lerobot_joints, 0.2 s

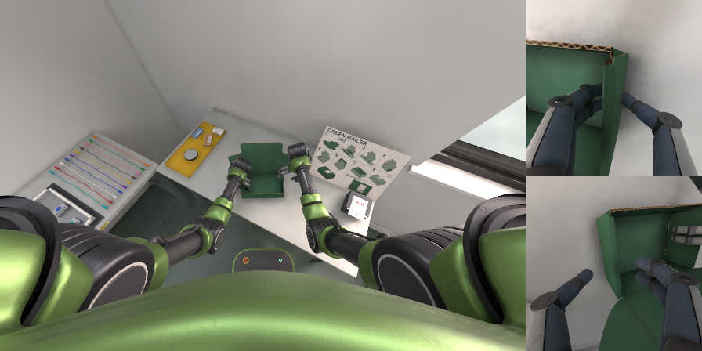R joints -9 12 84 -18 -98 -82, 533 -130 118, 0 37 -93, 1 93 37, 60, tips 0 -39 145, 12 38 147, -12 38 146. L joints -16 13 68 -25 -89 -72, 514 112 34, -1 -24 -97, 1 97 -24, 16, tips 0 17 143, 12 -17 146, -12 -16 145. Torso joints 778. Base. Head 0 62. Camera 99 0 964, 47 0 -88, 0 -100 0
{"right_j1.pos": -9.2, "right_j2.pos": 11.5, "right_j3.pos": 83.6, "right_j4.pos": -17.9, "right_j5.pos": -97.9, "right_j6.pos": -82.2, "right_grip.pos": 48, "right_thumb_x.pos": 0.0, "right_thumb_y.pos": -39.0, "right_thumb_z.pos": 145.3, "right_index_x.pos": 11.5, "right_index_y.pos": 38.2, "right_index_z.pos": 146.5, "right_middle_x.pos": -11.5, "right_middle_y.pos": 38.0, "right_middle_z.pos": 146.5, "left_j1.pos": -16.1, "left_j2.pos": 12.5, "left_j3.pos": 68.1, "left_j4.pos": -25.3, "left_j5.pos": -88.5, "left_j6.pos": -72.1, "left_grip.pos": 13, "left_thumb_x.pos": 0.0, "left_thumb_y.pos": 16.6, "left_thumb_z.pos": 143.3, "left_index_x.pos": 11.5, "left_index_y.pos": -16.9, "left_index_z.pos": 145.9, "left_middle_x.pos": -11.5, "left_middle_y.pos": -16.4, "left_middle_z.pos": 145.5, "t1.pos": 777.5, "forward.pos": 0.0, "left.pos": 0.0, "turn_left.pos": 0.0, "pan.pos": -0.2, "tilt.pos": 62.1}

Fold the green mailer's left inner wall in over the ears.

{"right_j1.pos": -9.2, "right_j2.pos": 11.6, "right_j3.pos": 83.5, "right_j4.pos": -17.9, "right_j5.pos": -97.9, "right_j6.pos": -82.2, "right_grip.pos": 48, "right_thumb_x.pos": 0.0, "right_thumb_y.pos": -39.3, "right_thumb_z.pos": 146.0, "right_index_x.pos": 11.5, "right_index_y.pos": 37.8, "right_index_z.pos": 146.5, "right_middle_x.pos": -11.5, "right_middle_y.pos": 38.1, "right_middle_z.pos": 146.2, "left_j1.pos": -16.0, "left_j2.pos": 12.5, "left_j3.pos": 68.2, "left_j4.pos": -25.1, "left_j5.pos": -88.4, "left_j6.pos": -72.1, "left_grip.pos": 0, "left_thumb_x.pos": 0.0, "left_thumb_y.pos": 2.6, "left_thumb_z.pos": 138.3, "left_index_x.pos": 11.5, "left_index_y.pos": -1.9, "left_index_z.pos": 139.9, "left_middle_x.pos": -11.5, "left_middle_y.pos": -0.4, "left_middle_z.pos": 138.5, "t1.pos": 777.5, "forward.pos": 0.0, "left.pos": 0.0, "turn_left.pos": 0.0, "pan.pos": -0.2, "tilt.pos": 62.1}
